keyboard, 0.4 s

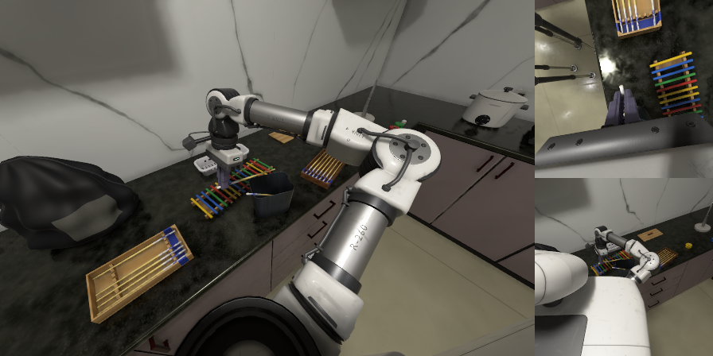R -131 372 375, -15 97 -19, -69 4 73, 5. Base. Head -14 43. Camera 1477, 0 68 73, 100 0 0

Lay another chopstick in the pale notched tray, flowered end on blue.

> a40 r2 s14 i5 e32 l7 x5
